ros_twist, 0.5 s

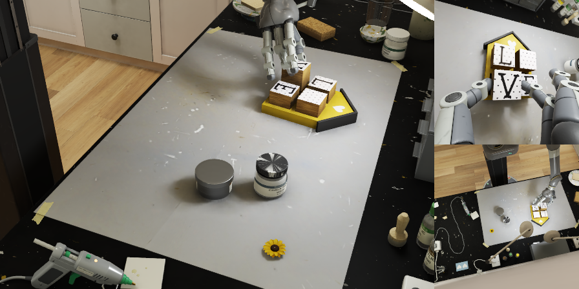R 581 299 90, 47 -39 -80, -19 -92 33, 54, tips 0 -40 176, 30 95 177, 0 37 178, -30 99 175. Base. Camera 762 -943 782, -23 76 -61, 95 31 2

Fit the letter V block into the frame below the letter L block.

twist: {linear: {x: 0.002, y: 0.000, z: -0.019}, angular: {x: 0.02, y: 0.01, z: -0.02}}
gripper: {position: 0.040}
thumb: {thumb_x: 0.000, thumb_y: 0.000, thumb_z: 0.000}
index: {index_x: 0.000, index_y: 0.000, index_z: 0.000}
middle: {middle_x: 0.000, middle_y: 0.000, middle_z: 0.000}
ring: {ring_x: 0.000, ring_y: 0.000, ring_z: 0.000}
cmd_vel: {linear: {x: 0.000, y: 0.000}, angular: {z: 0.000}}
